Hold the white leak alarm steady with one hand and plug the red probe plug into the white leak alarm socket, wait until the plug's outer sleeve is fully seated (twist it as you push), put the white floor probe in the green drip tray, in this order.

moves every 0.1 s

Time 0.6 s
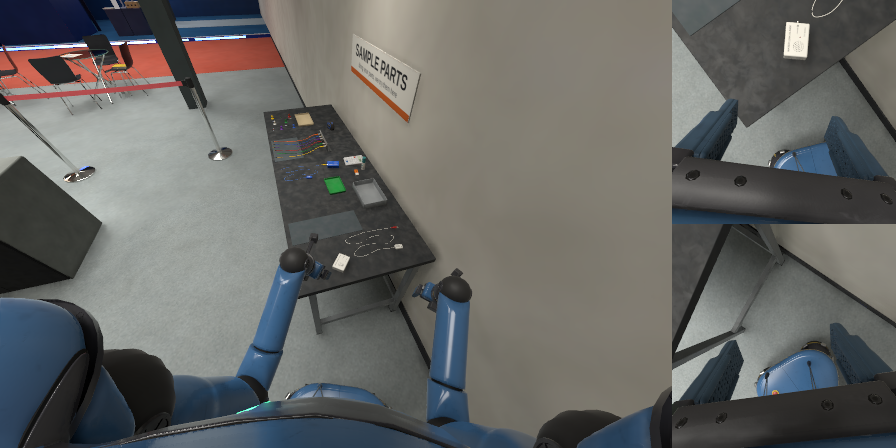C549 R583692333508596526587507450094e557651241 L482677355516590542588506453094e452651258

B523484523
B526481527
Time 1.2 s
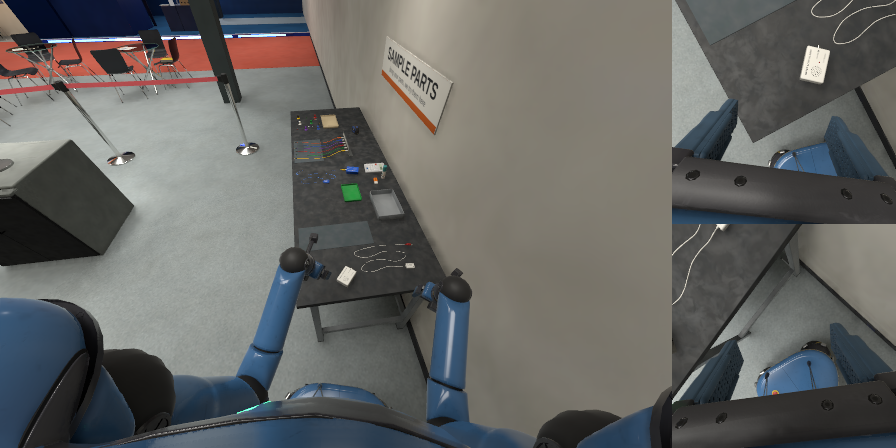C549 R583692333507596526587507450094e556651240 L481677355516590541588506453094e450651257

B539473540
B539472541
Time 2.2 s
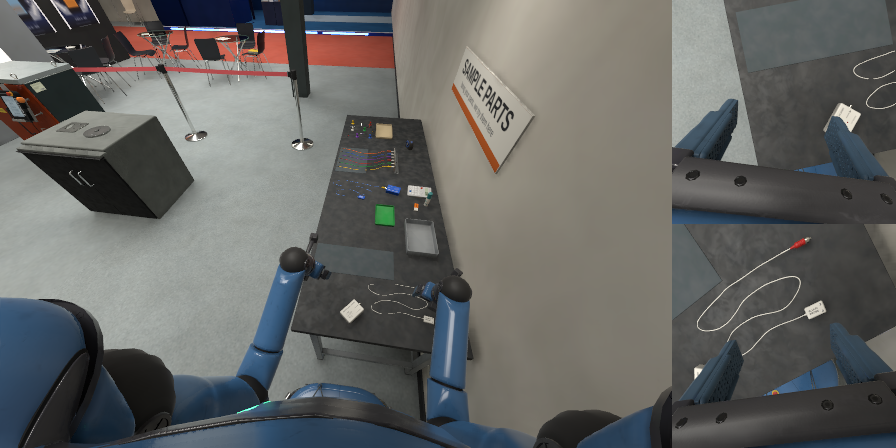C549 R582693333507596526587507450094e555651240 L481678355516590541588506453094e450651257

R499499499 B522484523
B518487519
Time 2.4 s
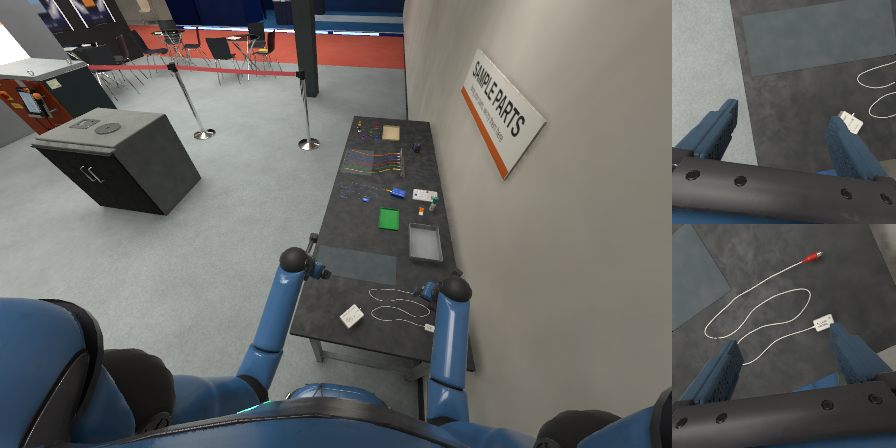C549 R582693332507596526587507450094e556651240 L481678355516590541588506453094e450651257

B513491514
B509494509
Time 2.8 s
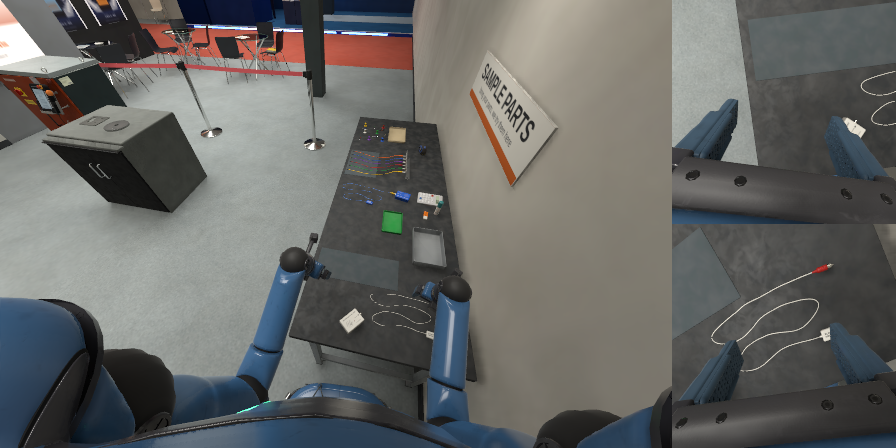C549 R582693332507596526587507450094e557651241 L481678355516590541588506453094e451651257

hold
R503499501500505499500 L506498490501503498500
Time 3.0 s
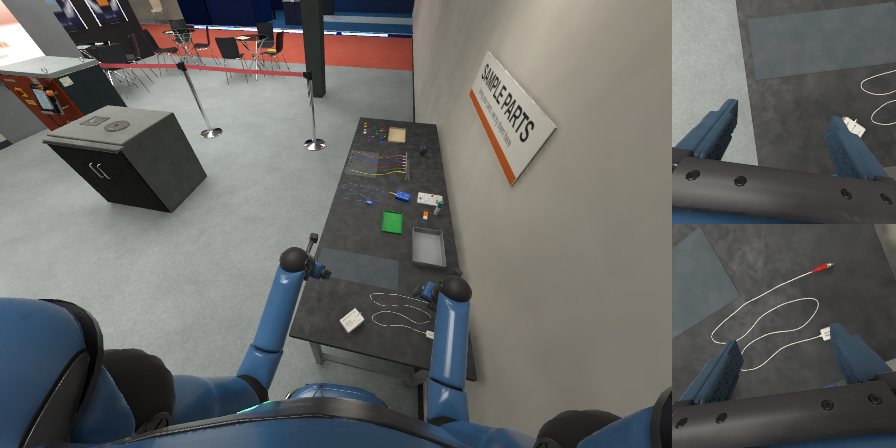C549 R583693333508596526586507450094e557651242 L482677355517589541588506452094e451651258

R507500504500510497500 L513497480503507496500
R510500507501513496500 L519497472504510495500
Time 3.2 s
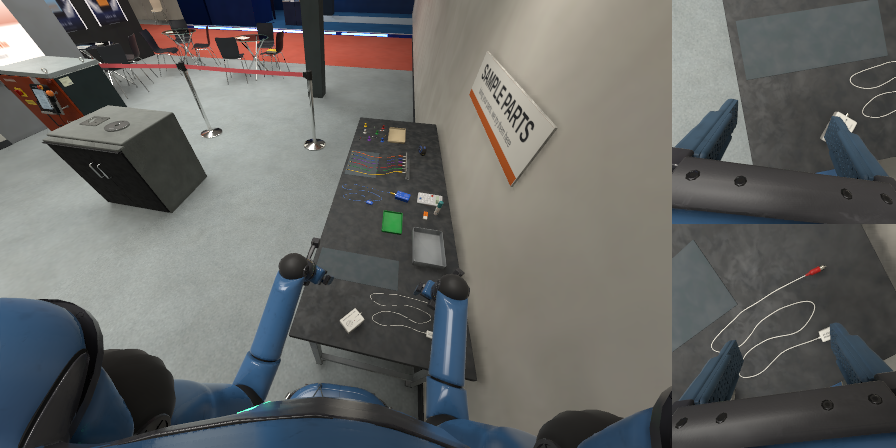C549 R585693334513596525581505442094e557651243 L485677349522588543585504447094e450651254

R511500508501516495500 L523496467504512494500
R512500507501518495500 L525496463504513494500
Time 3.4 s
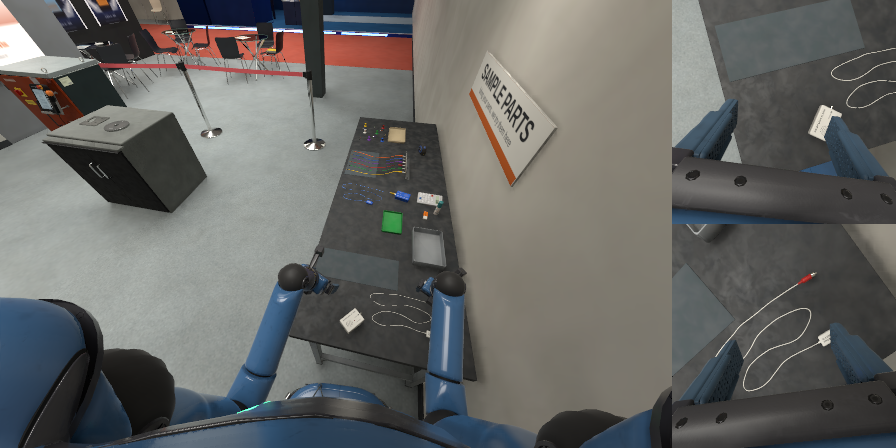C549 R587693336519595524573502432094e557651244 L491676342530585543579503439094e448651247

R512499507501518495500 L524496463505513493500
R512499507501518495500 L524495463505513493500
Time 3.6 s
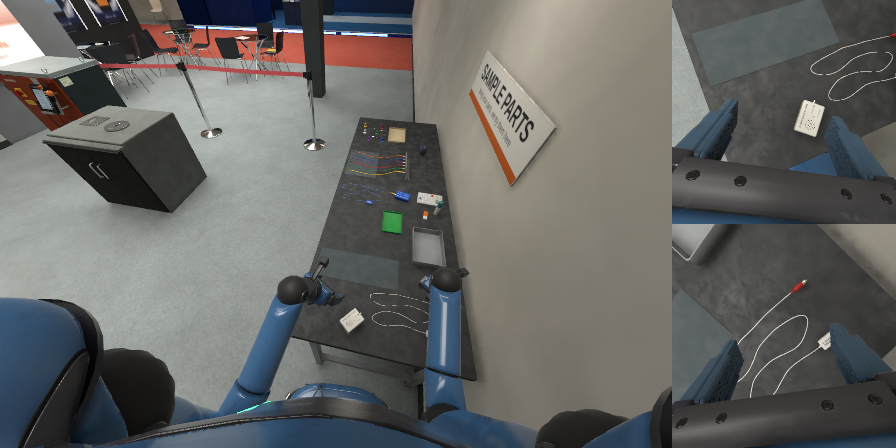C549 R590693338526594522563501422094e558651247 L496675334538582543573501432094e445651240

R511499507500518495500 L523495464504513493500
R512499507500518495500 L519497471503511494500
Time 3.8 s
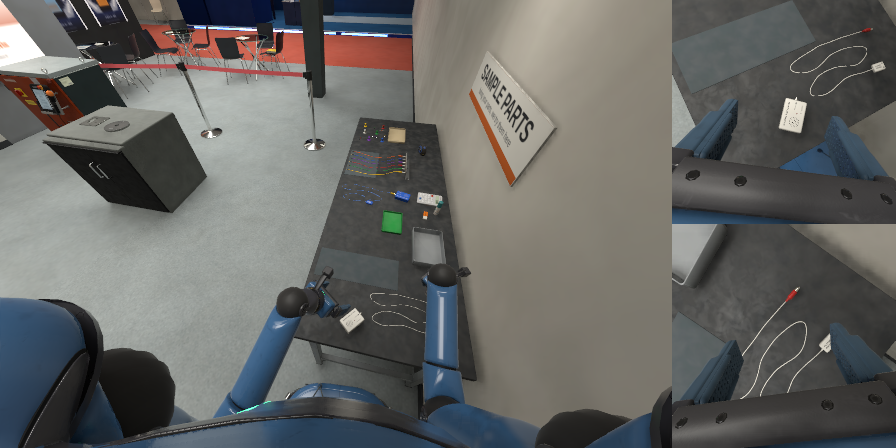C549 R592692339532593518552499414094e559651251 L501674326546579541567500425094e441649234

R512500507501517495500 L514498480502507496500
R512500508501517495500 L508498490501504498500
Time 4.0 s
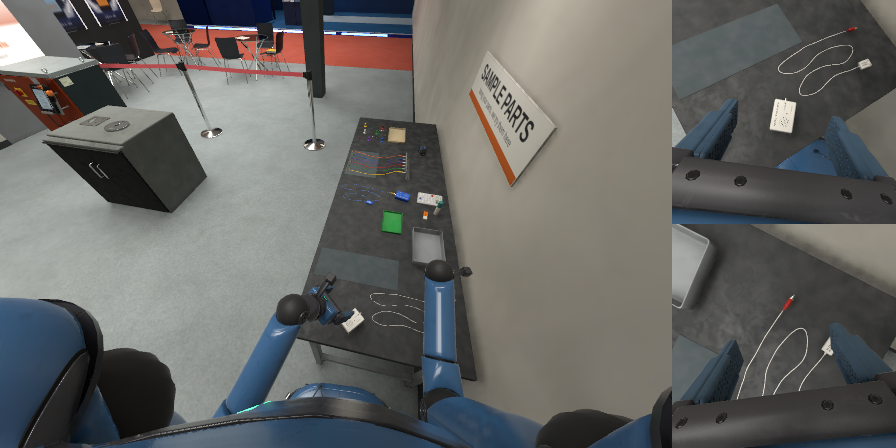C549 R595693341538592514540498408094e559650254 L504673323549577541563500423094e439649231

R512499508501518495500
R511499507500518495500 L500500500
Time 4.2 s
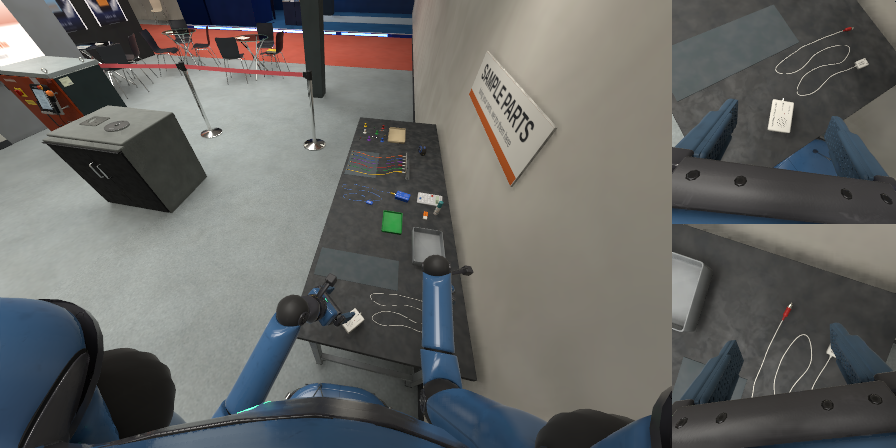C549 R598692343543590509527497404094e559650258 L504673322550577540563500422094e439649230

R511499506500518495500
R511499506501518495500
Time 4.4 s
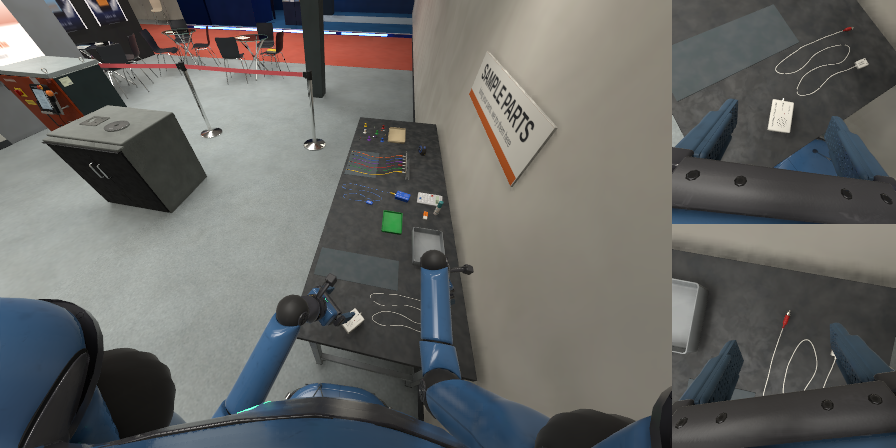C549 R600692344547588503513497401094e560648262 L504673322550577540563500422094e439648230

R511499506501517495500
R510499506501517495500
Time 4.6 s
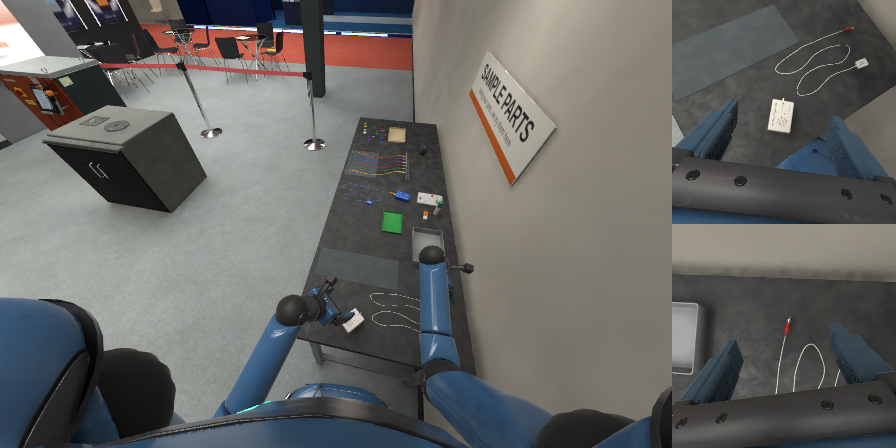C549 R602692345550586497500497400094e561647267 L504673322550577540563500422094e439648230

R510499506501518495500
R510499506500518495500
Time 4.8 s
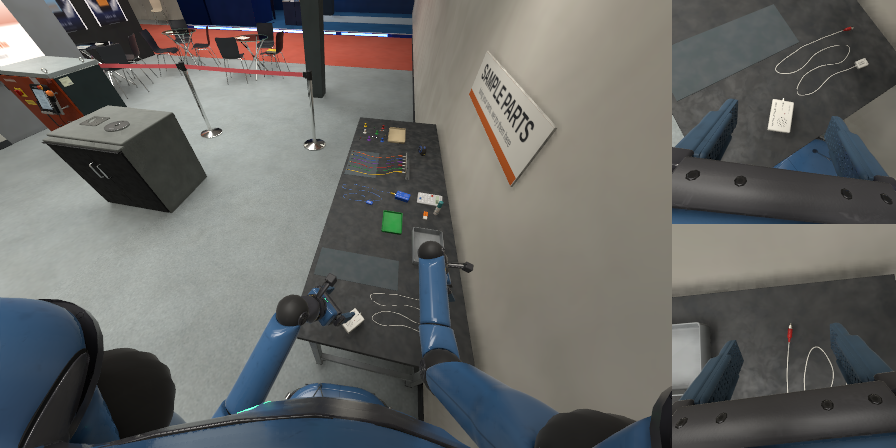C549 R605692347553585491485498401094e561645272 L504673322550577540563500422094e439649230

R510499506500517495500
R508499505500514496500
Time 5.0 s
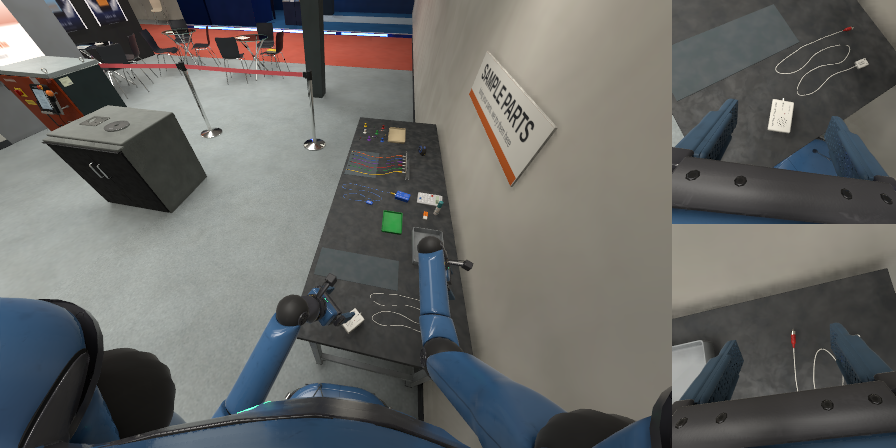C549 R607692348554583484473499404094e562643277 L504673322550577540563500422094e439649230

R506499503501510497500
R503499501 L500500499
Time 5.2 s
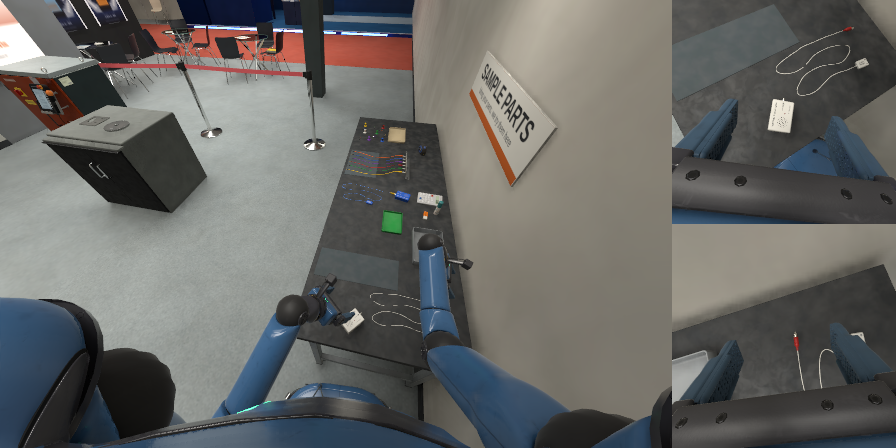C549 R608692348554582481467500406094e563642280 L504673322550577540563500422094e439648230

R501499500500501500500
hold
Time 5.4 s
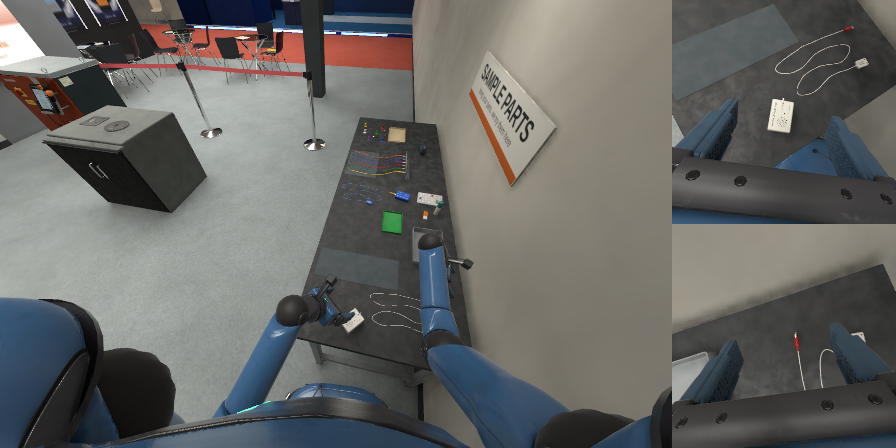C549 R608692349554582481467500406094e563641281 L504674322550577540563500422094e439648230

hold
R499501500
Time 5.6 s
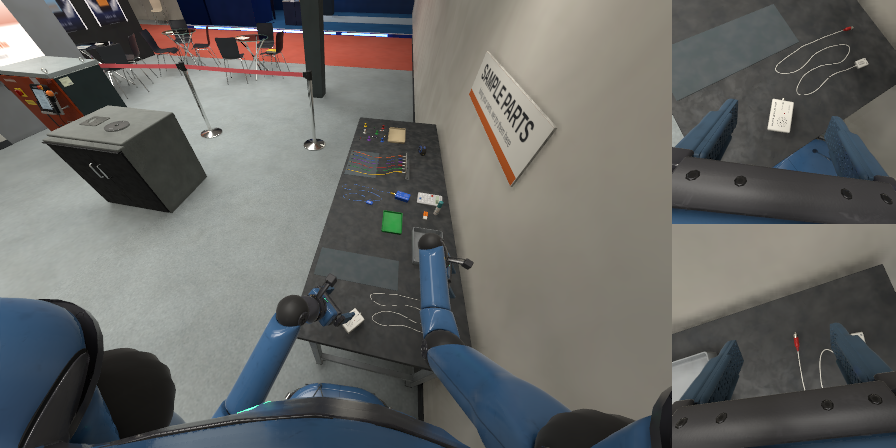C549 R608692349554582481467500406094e563641281 L504673322550577540563500422094e439648230

R499505500e500504500 L500504500e500504499
R500511500e500512500 L500511500e500511499
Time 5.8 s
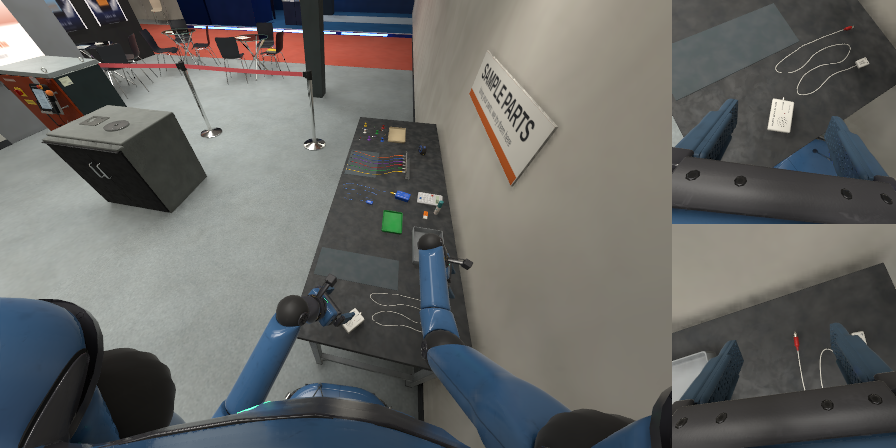C549 R608692349554582481467500406094e563641281 L504674322550577540563500422094e439648230

R500518500e500518500 L500518500e500518499
R500524500e500520500 L500524500e499520498
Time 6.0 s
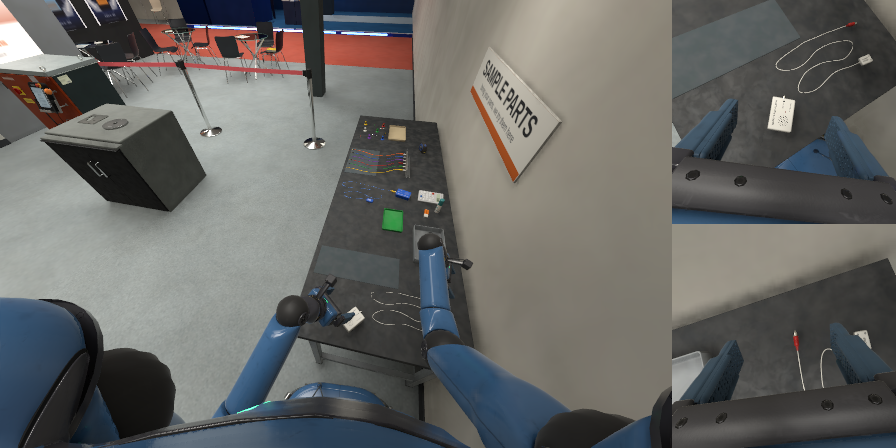C549 R608693349554582481467500406094e563640281 L504674322550577540563500422094e439647230

R500525500e500520500 L500525500e499520498
R500521500e500520500 L500521500e500520499
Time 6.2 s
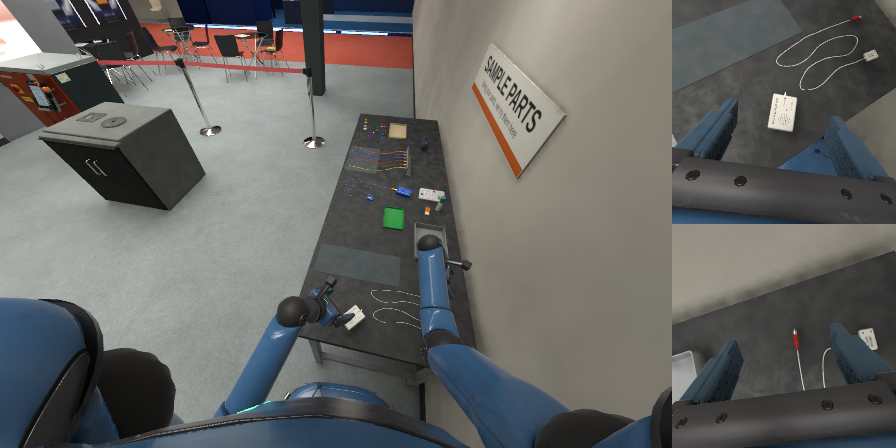C549 R608694349554582481467500406094e563640281 L504675322550577540563500422094e438647230

R500519500e500520500 L500519500e500520499
R500518500e500520500 L500518500e500520500
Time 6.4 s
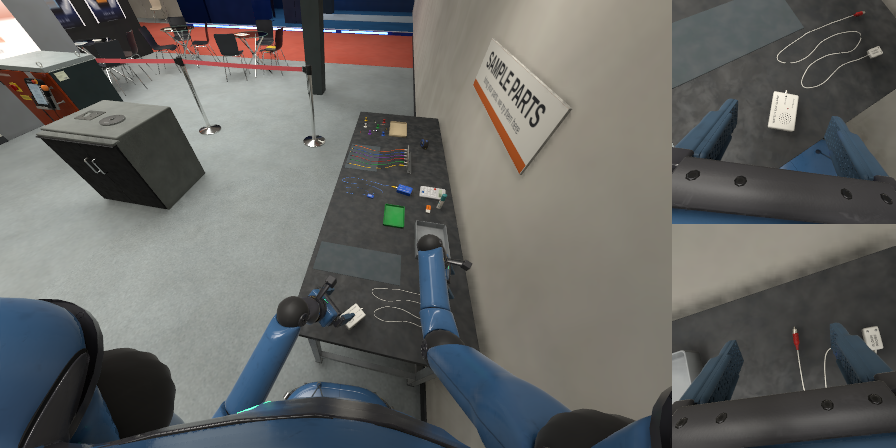C549 R608694349554582481467500406094e563640281 L504675322550577540563500422094e438647230

R500519500e500520500 L500520500e500520499
R500519500e500520500 L500519500e500520499
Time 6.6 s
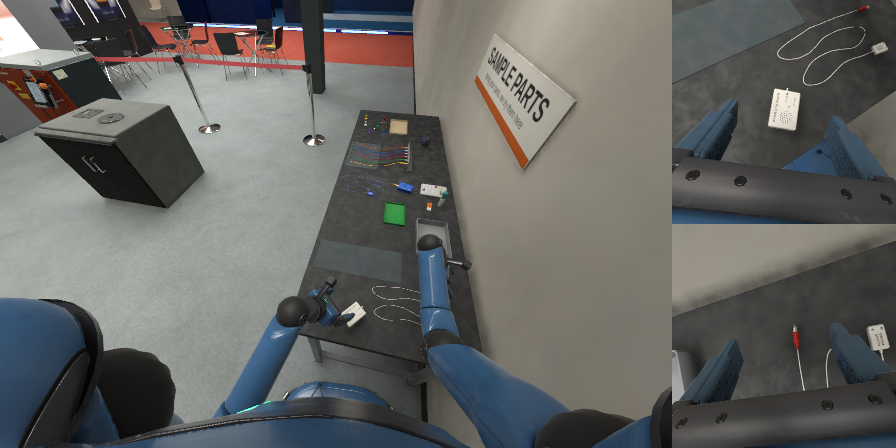C549 R608694349554582481467500406094e563640281 L504675322550577540563500422094e438647230

R500518500e500520499 L500518500e500520500
R500513500e500520499 L500513500e501520501
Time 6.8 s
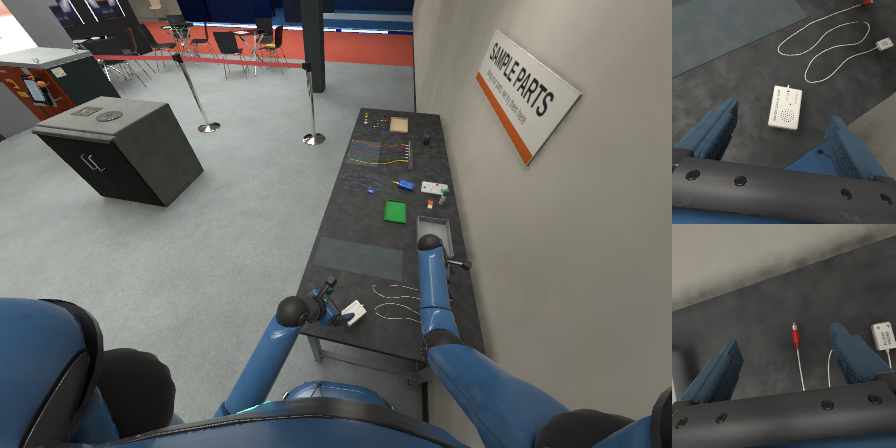C549 R608693349554582481467500406094e563640281 L504675322550577540563500422094e438647230

R500506500e500513499 Le500512501
hold
